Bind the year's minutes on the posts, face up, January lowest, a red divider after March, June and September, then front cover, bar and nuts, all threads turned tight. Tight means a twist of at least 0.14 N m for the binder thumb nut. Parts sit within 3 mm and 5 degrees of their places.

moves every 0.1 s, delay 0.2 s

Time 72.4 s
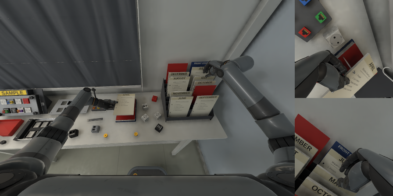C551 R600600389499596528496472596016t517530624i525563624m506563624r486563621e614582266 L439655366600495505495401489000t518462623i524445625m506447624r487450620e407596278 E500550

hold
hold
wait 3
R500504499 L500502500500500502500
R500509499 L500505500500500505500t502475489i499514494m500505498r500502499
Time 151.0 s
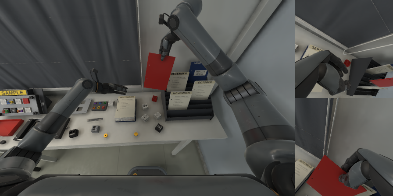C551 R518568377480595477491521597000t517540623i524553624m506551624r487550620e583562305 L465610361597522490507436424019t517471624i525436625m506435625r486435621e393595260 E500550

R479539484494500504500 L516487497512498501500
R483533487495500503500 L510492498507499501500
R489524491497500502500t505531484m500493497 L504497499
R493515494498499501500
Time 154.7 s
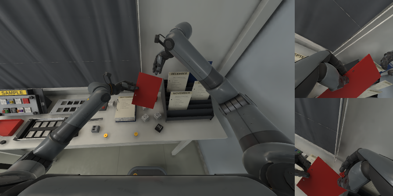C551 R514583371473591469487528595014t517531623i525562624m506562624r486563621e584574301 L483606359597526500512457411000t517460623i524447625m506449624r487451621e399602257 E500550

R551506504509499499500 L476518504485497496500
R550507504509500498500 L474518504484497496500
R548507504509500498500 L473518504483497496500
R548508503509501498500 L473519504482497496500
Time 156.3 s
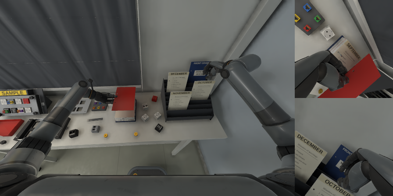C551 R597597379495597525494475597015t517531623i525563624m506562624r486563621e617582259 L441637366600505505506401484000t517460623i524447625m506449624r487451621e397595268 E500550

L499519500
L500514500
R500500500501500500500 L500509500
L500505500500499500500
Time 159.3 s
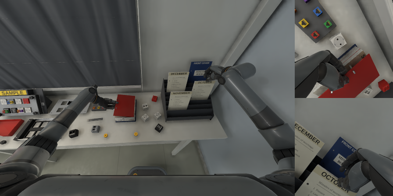C551 R601605382498596528495472596015t517531623i525563624m506562624r486563621e615585258 L439656366597524509525404489000t517460623i524447625m506449624r487451620e400597269 E500550

R500515497 L500498500497500505500t500501500i500498500m500498500r500498500
R500513497496500500500 L501495500493500509500t500500499i500497500m500497500r500497500
R500507497492500500500t500502500i500499500m500498500r500497500 L501494500489500514500t500502500i500497500m500497500r500497500
R500502498489500500500t500504500i500497500m500496500r501494500 L499496501491500519500t500508500i501492500m500492500r499493499
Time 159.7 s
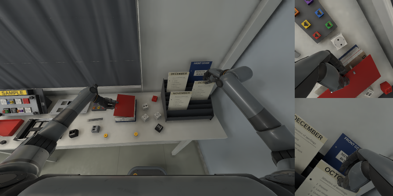C551 R601610381499596527495473596015t517531623i525563624m506562624r486563621e615587257 L439655366595529508529405491000t517463623i524446625m506447624r487449620e399596270 E500550

R500501499487500499500 L498500501495500521500m500492500r499492500
R500499499488500499500t500504500i500496500m500496500r501494500 L497503500498500518500t500504500r499491500
R500499499491500500500t500504500i500496500m500496500r501494500 L496504499499500515500r500495501e498494505
R500499499495500500500t500499500i500496500m500496500r500499499 L493506499499500510500
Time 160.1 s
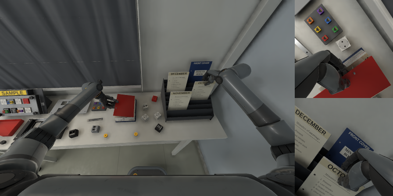C551 R601612380500599512495488599009t517534623i525561624m506559624r486558621e615584262 L438655366585553504553415502013t517469623i525439625m506440624r486442620e399592275 E500550

Ri500496500m500496500 L492507499500500505500t500499500
Ri500496500m500501500 L494503499
Ri500496500m500501500 L495498499
R499495500t501506498i500498499m500498499 L494492500
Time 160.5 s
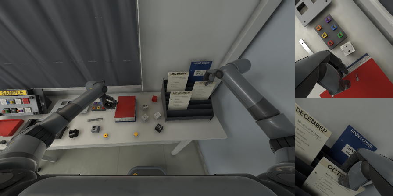C551 R601612379500600503495497600005t517534624i524556624m506555625r487556621e614581265 L435657366575566503566425503016t517469623i525437625m506437624r486437621e398590276 E500550

R499489500499500500500t502519494i499492496m500494498r500499500 L494489500t500502500i500499499m500498500r500498500
R499478502498500500500t504530487i499486493m500491496r500497499 L495489500500500497500
R499468503497500500500t504531486i499483492m500490496r500496498e502483513 L497489500500500493500
R499457504m500490495r500496498e502479515 L497485500500500488500i500499500
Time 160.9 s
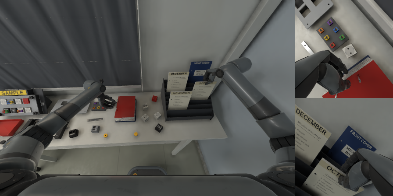C551 R601610379500600503495497600002t517536623i524554624m506555624r487556621e614580266 L432655366575566503566425503016t517469623i525437625m506437624r486437621e397589275 E500550

R500451504498500500500m500490495 L496480499501501483500
R500448504 L497474498502501479500
R499446504r500498499 L500470499504502477500
R499445505501499500500 L505469499507504480500
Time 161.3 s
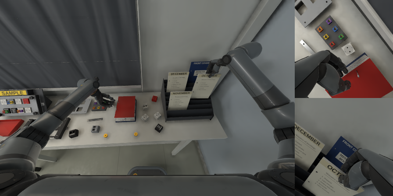C551 R601594381500600499495501600000t517538623i524554624m506554624r487555620e615573272 L432648366585552503552415502019t517471623i525436624m506436624r486435621e395588274 E500550

R499446505 L512472498510507485500
R494452503 L520475497514509491500
R487460501499500501500 L526477497518509495500
R475476498497500502500 L528477496520509497500
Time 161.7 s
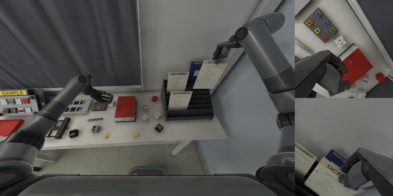C551 R601571383500600499495501600000t517538623i524554624m506554624r487554620e614563279 L434635365597526501526404491019t517471623i525436624m506435624r486435621e393589270 E500550

R464489496496501503500 L529477496521509497500
R455501494494501504500 L529478495521508498500
R450507492493500504500 L529477496522506499500
R447510491493500504500 L531477495522505499500
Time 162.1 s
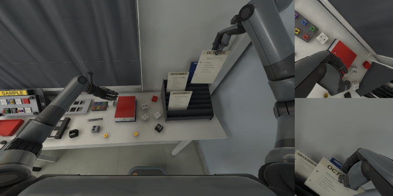C551 R590559382497600496495504600000t517538623i524554624m506554624r487554620e610559286 L446625363598521494517409461019t517471623i525436624m506435624r486435621e392592265 E500550

R448509491493500505500 L532476495522504499500
R448509491492500505500 L531476495522503500500e501507489
R448510492492500505500e483504514 L530476495522502501500
R447510492493500505500 L527479495520501502500
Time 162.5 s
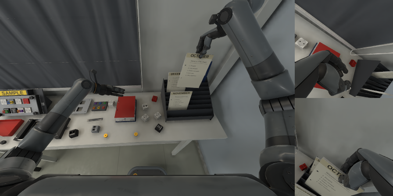C551 R568563378491599486495514599000t517538623i524554624m506554624r487554620e604562291 L460614361597522493511427432019t517471623i525436624m506435624r486435621e393596259 E500550

R447510491493500504500 L523483495516501501500
R448510491493500504500 L516487497511501501500
R448510492493500505500 L510492498507500500500
R449512492493500505500 L504496499504500500500
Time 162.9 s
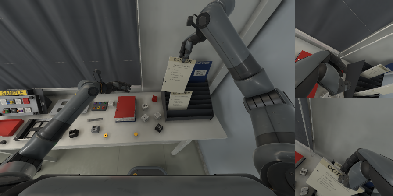C551 R545567374485596475494524597000t517538623i524554624m506554624r487554620e596563297 L472605360597526497511450414019t517471623i525436624m506435624r486435621e394598256 E500550

R451516492493500504500 L501499499501500500500
R455522492493500504500 L500500500
R461528493494501504500i499482491m500490494r500499500
R470532495496501503500
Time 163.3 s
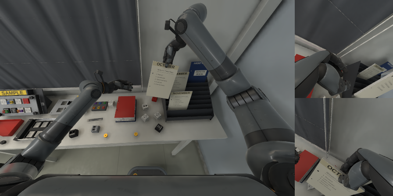C551 R523573370479591465492534594000t517538623i524554624m506554624r487554620e586567303 L474603359596527499511457411019t517471623i525436624m506435624r486435621e395599255 E500550

R476532496497500502500
R484525497498500502500
R490515498
R496506498499500501500
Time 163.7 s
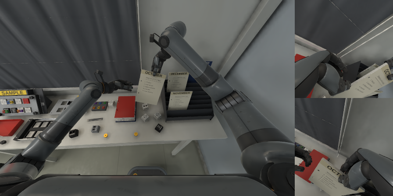C551 R508586368475588459491540591000t517537623i524554624m506554623r487554620e579573303 L474603359596526499511456411019t517471623i525436624m506435624r486435621e395599255 E500550

R499501499
hold
hold
hold
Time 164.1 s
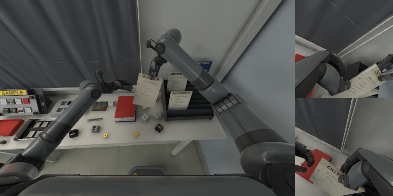C551 R505590367474587458491541591000t517537623i524554624m506553623r487554620e578575303 L474603359596526499511456411019t517471623i525436624m506435624r486435621e395599255 E500550

L504502499502500500500
L509504499504500501500
L515505499505499501500
L518505499504499501500t500498500i500501500m500502500r500503500
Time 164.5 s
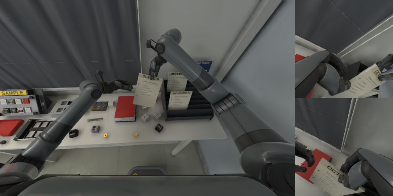C551 R505590367474587458490541591000t517537623i524554624m506553623r487554620e578575303 L475604359596526499511457410019t517471623i525436624m506435624r486435621e395600255 E500550

L517505499t500496500i500504500m500505500r500505500
L514504499501500500500r500505500
L508502499t500496500i500504500m500505500r500505500
Lt500497500i500504500m500505500r500505500
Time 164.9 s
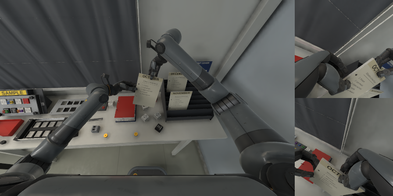C551 R505590367474587458490541591000t517537623i524554624m506553623r487554620e577575303 L482606359596528501512462408016t517469623i525437624m506438624r486438621e399603255 E500550

Lt500497500i500504500m500505500r500505500
Rt503523490i499487494m500493497 Lt500497500i500504500m500505500r500505500
Rt501508497i500495498m500497499 Lt500496500i500504500m500505500r500505500
Rt500499500i500501500m500501500r500501500 Lt500501500i500504500m500500499r500501500
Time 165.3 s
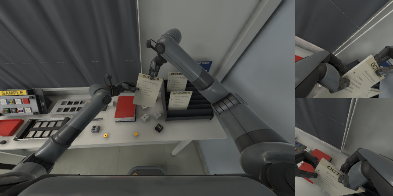C551 R505590367474587458490541591000t517537623i524554624m506554623r487554620e578575303 L484607359596528501512463408006t517465623i524442624m506444625r487444621e400604256 E500550

Rt500499500i500501500r500502500 Lt500499499m500501499r500502499
Rt500499500i500502500m500502500r500503500 Lt501486496i500505498m500504498r500503499
Rt500499500i500502500m500502500r500503500 Lt503473490i499511495m500508497r500504498
Rt500496500i500505500m500506500r500505500 Lt505466484i499515492m500510495r500506498
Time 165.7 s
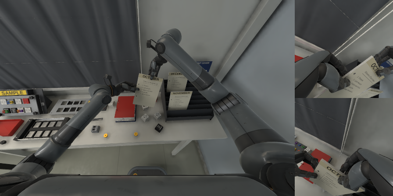C551 R505590367474587458490541591004t516534623i524555624m506555624r487555620e578575303 L484607359596528501512463408004t517466624i524446625m506446624r487446622e400604255 E500550

Rt500497500i501506500m500506500r500505501 Li499516492m500511495
Ri501506500 Li499517492
Ri500504500r500502501
Ri500501500
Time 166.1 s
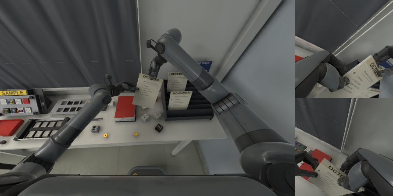C551 R505590367473587458490541591013t516532623i525561624m506561624r486560620e577575303 L484607359596528501512463408000t517462623i524446624m506447624r487447621e400604255 E500550

R501496501i500499500
R503492503
R507488505501500500500
R512486506503499499500 L500500500
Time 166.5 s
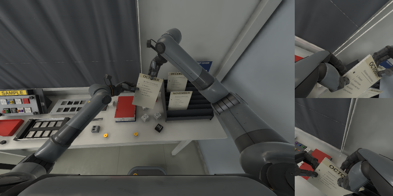C551 R506589367473587458490541590016t516531623i525564624m506563624r486562621e577575303 L484607359596528501512463408000t517462623i524446624m506447625r487448621e400604255 E500550

R521490503507498499500 L497502501498500499500
R530498499511498499500 L494504501495499498500
R539508495514498499500e538513475 L489507501492498497500
R543515492516498498500e543516466 L484511502489498497500
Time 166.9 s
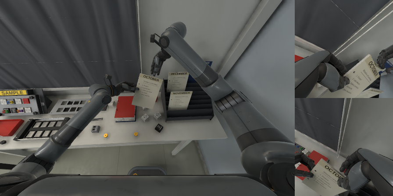C551 R511585369475589462489537592015t516531623i525563624m506563624r486562621e581573303 L483607359596527501512462408000t517462623i524446624m506447624r487449621e400604255 E500550

R543519490517498497500 L479515503485498496500
R541520490517500496500 L475516504483498494500
R538519491517502495500 L474517504483497494500t504469485i498519491m500511494
R537520491517503494500 L474517504483497494500
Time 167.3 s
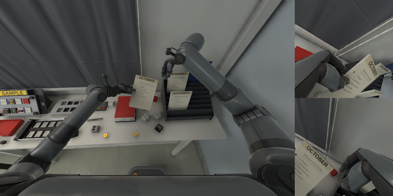C551 R528591367478596483487515598015t516531623i525563624m506563624r486562621e597579289 L476612360597523500513447416000t517462623i524446624m506448624r487449621e398602256 E500550

R537519491516504493500 L474518504482497494500
R535519491515505492500 L474518504482497495500
R530517492513505492500 L474517504482497495500
R524514494511504493500 L474517504483497494500
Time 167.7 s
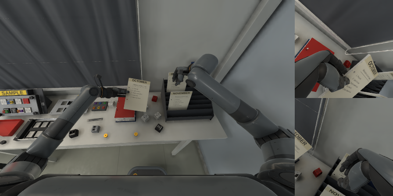C551 R545599364487599509491490599015t516531623i525563624m506563624r486562621e610585270 L465619362599514500510426434000t517462623i524446624m506448624r487450621e396600257 E500550

R517510496508502495500 L474518504483497494500
R510507497505501497500 L475518504483498495500
R505503498502501498500 L475517504482498495500
L475518504482497494500
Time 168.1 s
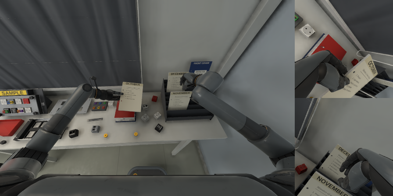C551 R556605362497597526495474596015t516531623i525563624m506563624r486562621e614587257 L454627364600505502506410456000t517462623i524446624m506448624r487450621e396598260 E500550

L477519504484497495500
L480520503486498496500
L485521501490498497500
L491523501494499498500
